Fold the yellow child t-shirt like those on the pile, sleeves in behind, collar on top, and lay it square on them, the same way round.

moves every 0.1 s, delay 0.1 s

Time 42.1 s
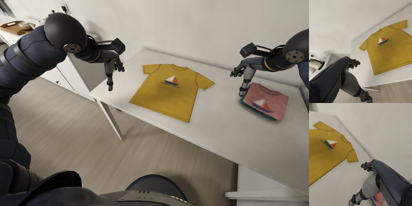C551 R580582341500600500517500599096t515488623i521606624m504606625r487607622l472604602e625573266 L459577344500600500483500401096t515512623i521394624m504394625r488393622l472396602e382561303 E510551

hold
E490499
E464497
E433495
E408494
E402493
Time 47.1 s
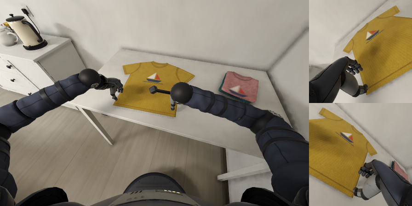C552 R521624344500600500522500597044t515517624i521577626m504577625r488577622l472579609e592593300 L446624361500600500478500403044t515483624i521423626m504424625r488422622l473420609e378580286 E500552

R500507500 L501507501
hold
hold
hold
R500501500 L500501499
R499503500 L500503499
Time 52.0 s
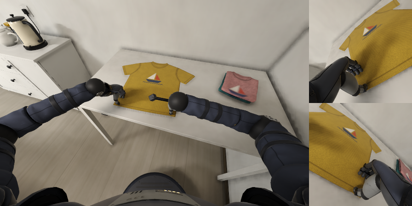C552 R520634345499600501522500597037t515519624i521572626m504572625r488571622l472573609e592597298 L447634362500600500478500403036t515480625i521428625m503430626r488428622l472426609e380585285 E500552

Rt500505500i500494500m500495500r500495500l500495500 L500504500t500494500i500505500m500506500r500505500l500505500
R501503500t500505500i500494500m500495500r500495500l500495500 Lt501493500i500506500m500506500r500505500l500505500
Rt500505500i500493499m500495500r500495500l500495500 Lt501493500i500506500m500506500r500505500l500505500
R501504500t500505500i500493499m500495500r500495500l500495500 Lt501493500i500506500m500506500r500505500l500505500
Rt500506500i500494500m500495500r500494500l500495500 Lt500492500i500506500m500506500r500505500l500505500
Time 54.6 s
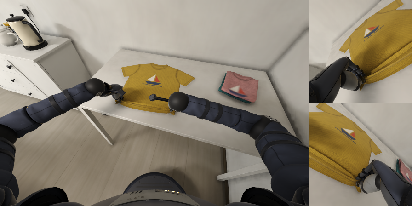C552 R520634345499600500522500597000t514538625i521551626m502549625r488547622l473549609e593597298 L447634362500600501478501403000t516462624i522448626m503451625r488453622l473451609e380585285 E500552

Li497526487
hold
Lm503513493
L500503500
hold
L500504501
hold
Lt505460477
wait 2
R500497501 L500498501
R500491502500500499500 L500491502500500500500
R501484503i497474487 L500485502
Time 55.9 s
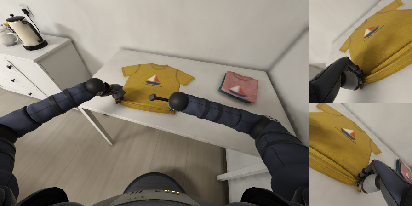C552 R520634345499600500522500597000t514538624i521551626m502549624r488547622l473549609e593597298 L447633362500600500478500403000t515461624i522447626m502452626r488453622l473451609e380585285 E500552

R501479502501500500500 L500480502501500500500
R501477502 L501477502
R500477503501500499500 L501476503501500500500
R500476503501500499500 L501476503501500500500
R500475502501500500500 L500475503501500499500
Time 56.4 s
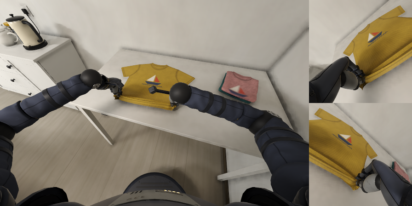C552 R521623346501600502523498597000t515539624i522552626m502548624r488547622l473549609e592593301 L447623363500600502478502403000t515460624i522447626m502451626r488453622l473451609e379582286 E500552

R500475502501500500500e499486508 L500475503
R500476502501499499500 L500476502501500500500
R500478503 L501478502
R501480503501500500500 L501480503501500500500
R501482502e499484507 L501483503
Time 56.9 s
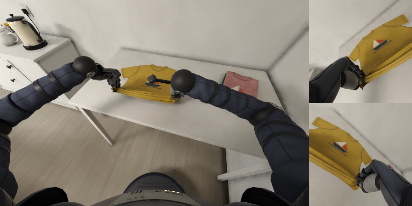C552 R521610347501600503522496598000t515539624i522552626m502548624r488547622l473549609e590587305 L447609364501600503478504403000t515460624i522447626m502451626r488453622l473451609e380577288 E500552

R500486501501500499500e502481507 L501486501
R500492501e502487504 L500492500
hold
hold
hold
